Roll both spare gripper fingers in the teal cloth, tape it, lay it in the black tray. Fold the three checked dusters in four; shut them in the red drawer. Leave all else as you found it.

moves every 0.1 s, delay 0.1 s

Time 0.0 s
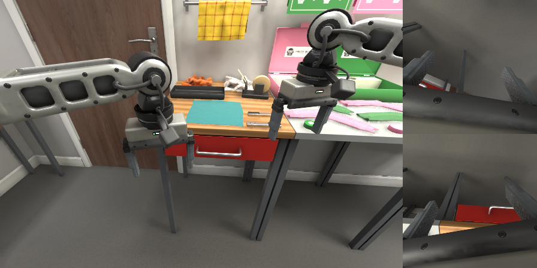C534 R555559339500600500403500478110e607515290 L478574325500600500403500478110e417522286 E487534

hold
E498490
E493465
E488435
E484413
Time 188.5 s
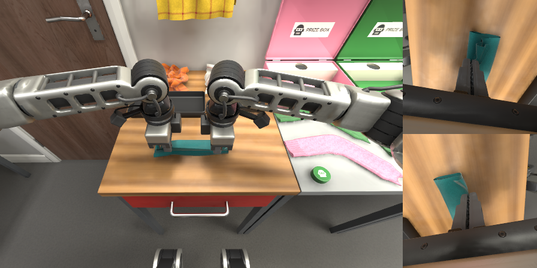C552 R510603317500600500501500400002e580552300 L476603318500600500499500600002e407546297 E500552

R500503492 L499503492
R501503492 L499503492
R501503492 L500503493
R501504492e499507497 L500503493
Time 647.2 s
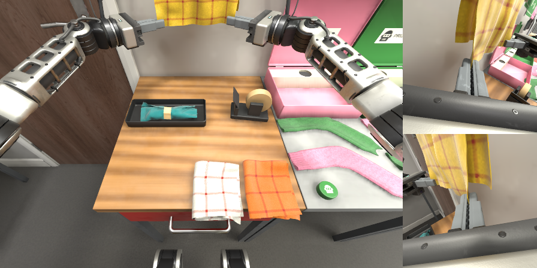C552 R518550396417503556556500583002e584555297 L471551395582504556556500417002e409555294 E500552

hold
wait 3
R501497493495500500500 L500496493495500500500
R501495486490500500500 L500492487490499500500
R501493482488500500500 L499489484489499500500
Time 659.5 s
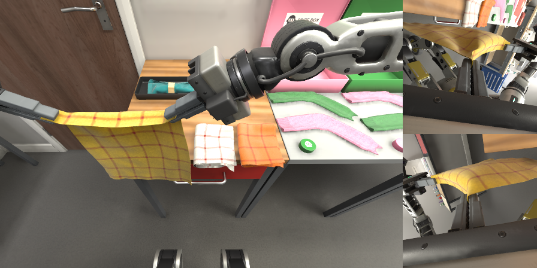C552 R484558308417555501555583501002e600515293 L434558307583556502556417500002e369527235 E500552

R499504521 L500505521
R499505522502501500500 L500506521501499500500
R500507522502501500500 L500507522502499501500
R500508522502501500500 L500508523502499501500
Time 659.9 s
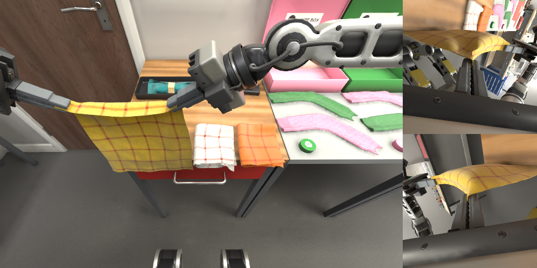C552 R484560317417555503556583503002e598520294 L434560316583556504556417499002e369527243 E500552

R500509523502501499500 L500508523502498500500
R500509524502502499500 L499509523502498500500e503499518
R500508523502502500500 L499509523502499500500e503499518
R500508523502501500500 L500508523502499500500e505500519
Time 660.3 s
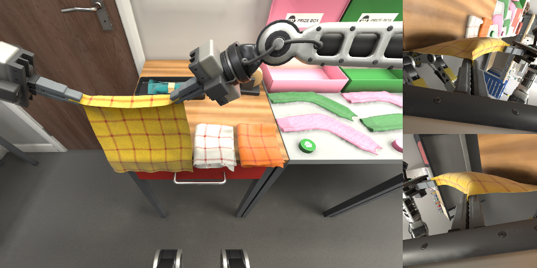C552 R484564328417556506556583504002e595525297 L433565328583556507556417497002e371528254 E500552

R500509523502501500500 L500508523502499501500
R499508523502501500500 L500508523503498501500
R500509523503502499500 L500509522503498501500
R500509523503502498500 L500509523503498502500
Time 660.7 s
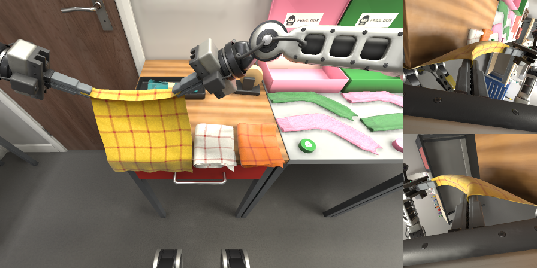C552 R483568338418556509557582506002e592529299 L433568338582556511557418495002e374529261 E500552

R500509523503502498500 L500509523
R500508523503502498500 L500508523502498502500
R500508523 L500508523503498502500
R500508522502502499500 L499508522503498502500
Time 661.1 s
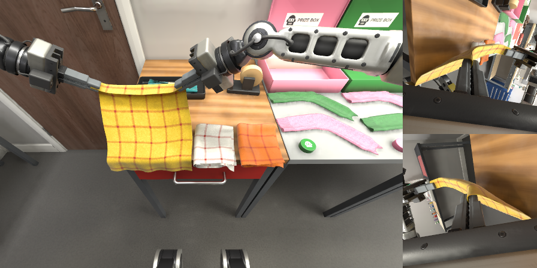C552 R483571347419558513559580508002e588531301 L433571346580558514559420494002e377530267 E500552

R500508522503502498500 L500508522503498502500
R500506521503502498500 L500507520503498502500
R500505519503502498500 L500506519503499502500
R500505518503502498500 L499505518502499502500
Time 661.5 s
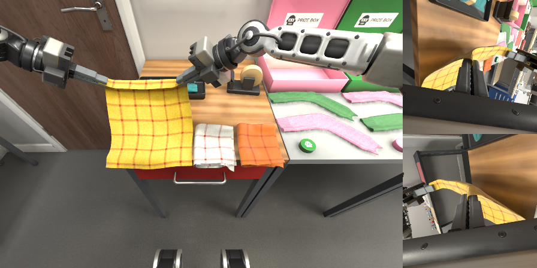C552 R483574356421559517561579509002e584533303 L433575356578559519562422492002e380531274 E500552

R500505518 L500505518502498502500
R500505518502501498500 L500504518503498502500
R500504518503502498500 L500504518
R499503518503502498500 L499504518502498502500
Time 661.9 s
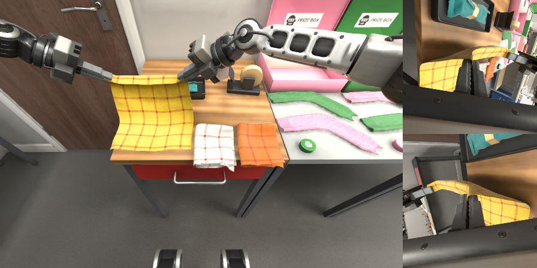C552 R483576364423561520563577511002e579535304 L433576364576561522564424490002e384533279 E500552

R500504517502502498500 L500504517503498502500e509498511
R500503510 L500502510
R500501503501500500500 L500501503
hold
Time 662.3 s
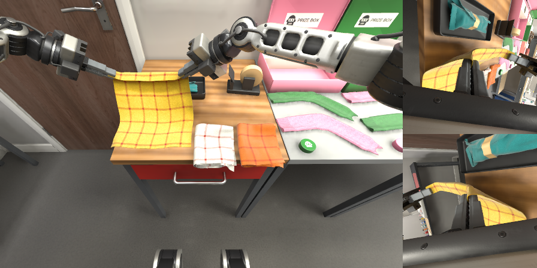C552 R483578370425562523565575511002e575535306 L433578369575561525565425489002e388533284 E500552

hold
hold
R502504494499500500500 L500504494499501500500
R503508489498499500500 L501507488498501500500
R503510486497499500500 L501509486497501499500
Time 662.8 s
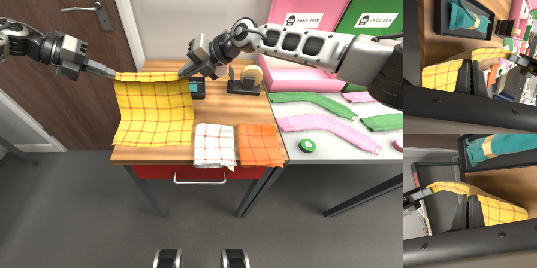C552 R483579368424561523565575511002e577536305 L433579367575562524565425490002e387533283 E500552

R502509486497499500500 L501509486497501499500
R502509486498499500500 L501510486498501500500
R503509486498499500500 L501509486498501500500
R503510486497498500500 L501509486497502500500
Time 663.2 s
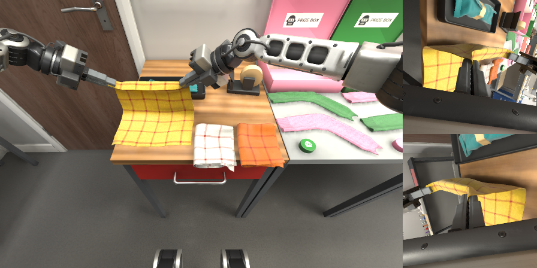C552 R484582363424562520564576510002e579537304 L434583362576562521564424491002e385534280 E500552

R502510486496498500500 L501509486496502500500
R502510485496498499500 L501510485496502501500
R501509484496498499500 L501509484496502501500
R501509485496498499500 L501509484496502501500
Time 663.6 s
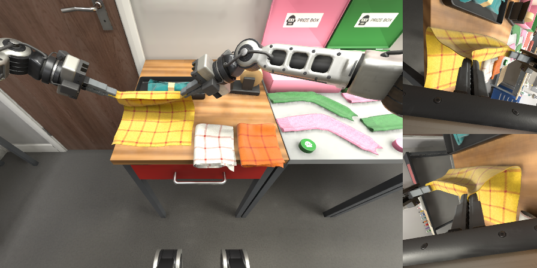C552 R485587356424563515564576508002e582539303 L434587356576563516564424493002e383535278 E500552

R501510485496498499500 L501510485496501501500
R501511485496499498500 L500511485496501502500
R501511485497499497500 L500512485497502502500
R501511486497499497500 L500512486497502502500
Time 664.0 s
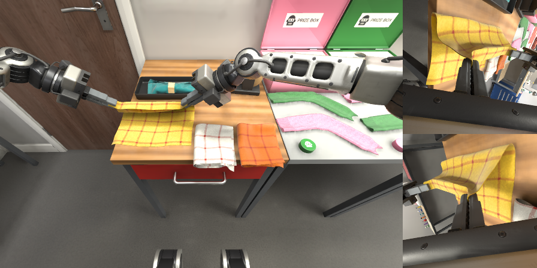C552 R486591350425565509566575505002e583540302 L435591349575565511566425496002e381535275 E500552

R501512486497499497500e500496501 L500511486497501503500
R500512486497498497500 L500511486497501503500
R500510486497498497500 L500511486497501503500
R500511486497499497500 L500511486497501503500
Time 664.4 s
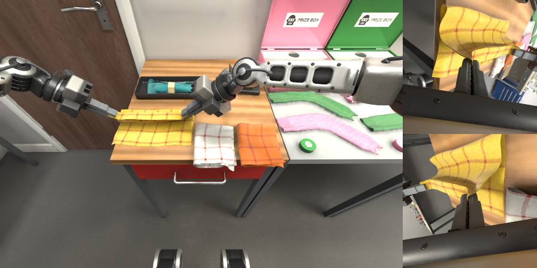C552 R486596344427569505569573503002e583539302 L435596343573568506569427498002e380535273 E500552

R501511487498500497500 L500510487498501503500
R500510487498499497500 L500510488498501503500
R500510488498499497500 L500510488498501503500
R500510488498499497500 L500510488498500503500
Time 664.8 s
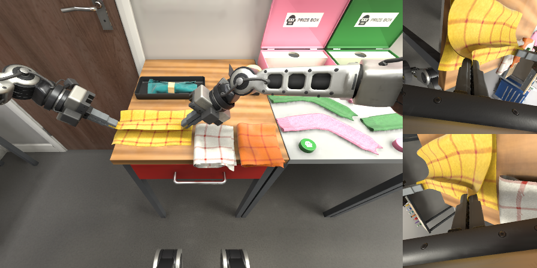C552 R486600338430572501572570501002e583538302 L435600337570572502572430500002e379535271 E500552

R501509488499500497500 L500509488498500503500
R501505493 L500506492
R500502498499500499500
hold
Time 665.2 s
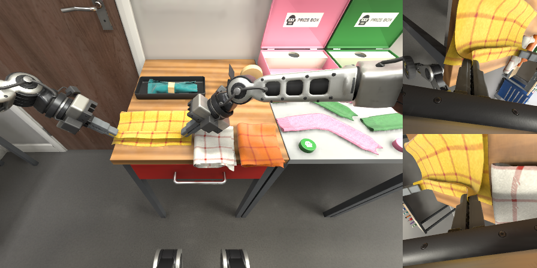C552 R486604333433574500574567501002e583538303 L435604333567574500574433501002e378535269 E500552

R500500500
hold
hold
R500501498 L499502499
R499503496501500500500 L498504496500500501500
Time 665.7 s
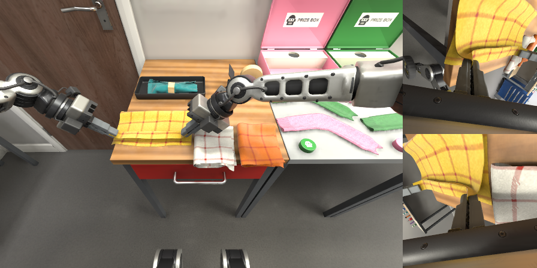C552 R486604333433574499574567500002e583538303 L435604332567574500574433501002e378535269 E500552

R498504495 L498504495
R498504495 L498504495
R498505495 L498504495
R498504495 L498504496501500500500
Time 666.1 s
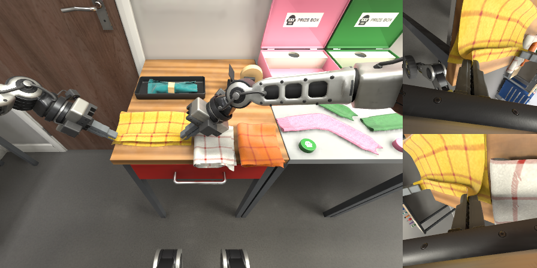C552 R485606331433574500574567501002e582538303 L434606331567575500575433501002e377536268 E500552

R499502497
L499501499
hold
hold
R500500500500500500510 L500500500500500500510
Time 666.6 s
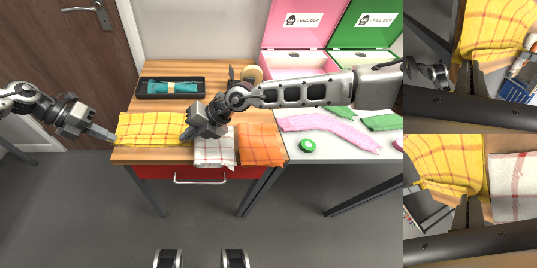C552 R485607330433574500574567501002e582538303 L434607330567575501575433500002e377536267 E500552

R500500500500500500509 L500500500500500500509
hold
hold
hold
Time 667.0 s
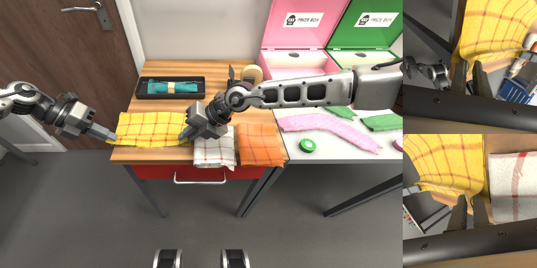C552 R485607330433574500574567501011e582538303 L434607329567575501575433500011e377536267 E500552

hold
R504497500 L497497500
R507493500 L493493500500501499500
R509491500 L491491500500501498500
R508491500 L490492500499500498500
R508491500 L491493501499500498500
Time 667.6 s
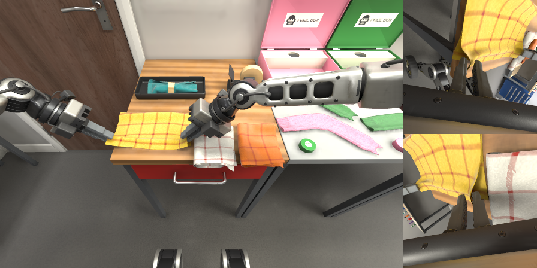C552 R487604330433574500574567501011e585537302 L431604330568574501574432500011e376535265 E500552

R509490500 L492493502500500498500
R510488499500499498500 L493495504500500498500
R510486500500500495500 L494497507500500497500e503498507
R510484500500500494500 L494499509500500497500e504500509
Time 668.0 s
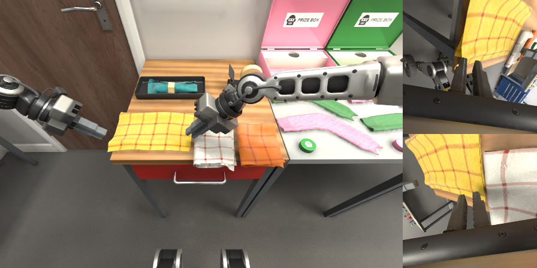C552 R491600330434575500575566501011e588534300 L428602330570572500571430501011e376535265 E500552

R511483500500500495500 L494499511500500497500
R512484499500500495500 L494500510500500497500
R512484499500500494500 L495500510500500497500
R514485499500500493500 L497501510500500498500
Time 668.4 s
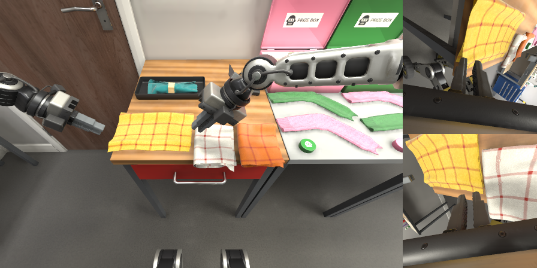C552 R496593330440580500580560501011e590526300 L425601335573568500568427501011e378536269 E500552

R516486499500500492500 L499502510
R518487499500500491500 L499503509500500499500
R518487498500500491500 L500503509
R519487498500500491500 L500503509500500499500
